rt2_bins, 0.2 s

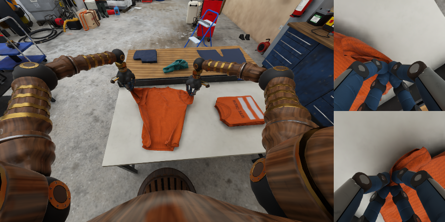R 784 -286 94, 0 0 -100, -3 100 0, 0, tips 0 -9 180, 14 2 180, -1 11 182, -12 4 180. L 835 245 148, 0 0 -100, -3 100 0, 0, tips 0 9 179, 12 -4 179, -1 -11 182, -13 -4 180. Base. Head -5 55. Camera 111 -7 815, 57 -5 -82, -9 -100 0

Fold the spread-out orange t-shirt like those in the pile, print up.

0 128 128 128 128 128 128 255 128 128 128 128 128 128 128 128 128 128 128 128 130 148 113 128 128 128 255 128 128 128 128 128 128 128 128 128 128 128 128 128 128 128 128 128
